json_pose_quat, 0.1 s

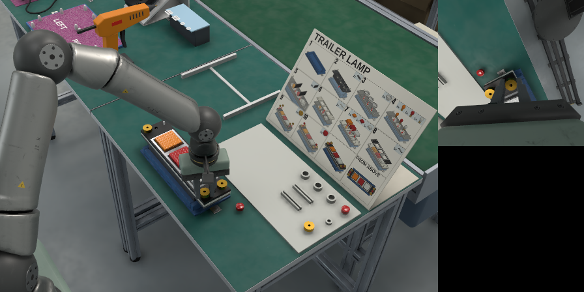R 521 79 80, 0 0 -100, -91 41 0, 23. Base. Camera 36 -634 1089, 42 57 -70, 81 -59 1
{"arm": {"position": [0.521, 0.079, 0.080], "rotation": [0.001, -0.542, 0.840, 0.001], "gripper": 0.023}, "base": [0.000, 0.000, 0.000]}

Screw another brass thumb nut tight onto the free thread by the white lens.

{"arm": {"position": [0.520, 0.079, 0.079], "rotation": [0.001, -0.398, 0.917, 0.001], "gripper": 0.033}}
